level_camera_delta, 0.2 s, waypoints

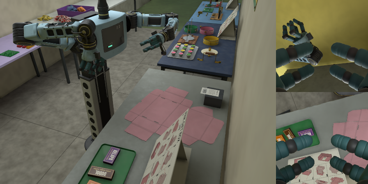R -228 523 930, 0 100 0, 58 0 81, 22, tips 19 -19 109, 19 19 109, -19 19 109, -19 -19 109. L 25 444 1044, -62 2 -78, 67 -51 -54, 22, tips 19 19 109, 19 -19 109, -19 -19 109, -19 19 109. Base. Camera 919, -2 57 82, 100 3 0

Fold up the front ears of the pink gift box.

R500500500500500500499t500500500i500499499m500499499r500501499 L641546497524429556499i500500500m500500500r500500500 B500500500
